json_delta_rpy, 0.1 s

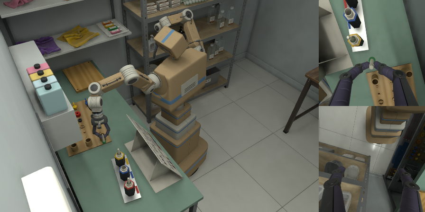R 314 -146 238, 0 0 -100, 0 100 0, 126, tips 0 -74 146, 0 74 147. L -25 718 208, -16 9 -98, 52 85 0, 6, tips 0 11 145, 0 -11 146. Base. Camera -976 1237 1400, 50 -53 -68, -73 -68 -1

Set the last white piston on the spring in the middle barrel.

{"left": {"position": {"x": -23.4, "y": 3.0, "z": 4.4}, "rotation": {"roll": 0.0, "pitch": 0.0, "yaw": 2.3}, "grip": 0.00}}
